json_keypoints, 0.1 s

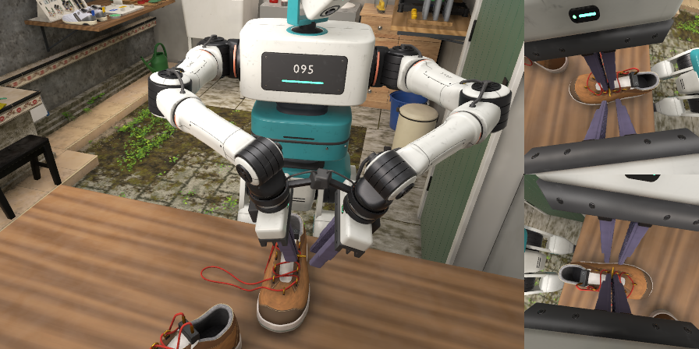R 511 12 117, -23 22 -95, 97 0 -24, 4. L 510 65 119, -22 -36 -91, -97 -1 24, 20. Base. Camera 1118 31 695, -83 -11 -54, -14 99 1
{"right": {"points": [538.3, -14.6, 230.7, 499.0, 11.7, 119.8, 522.0, 11.8, 114.2]}, "left": {"points": [535.8, 107.5, 227.7, 490.2, 64.7, 123.3, 528.8, 65.2, 113.9]}, "base": [0.0, 0.0, 0.000]}

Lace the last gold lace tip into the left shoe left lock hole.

{"right": {"points": [532.3, -49.0, 229.4, 494.0, -12.5, 121.2, 513.4, -12.3, 116.2]}, "left": {"points": [532.3, 81.2, 236.4, 482.9, 49.7, 129.3, 526.1, 50.2, 118.6]}, "base": [-0.1, 0.0, 0.000]}
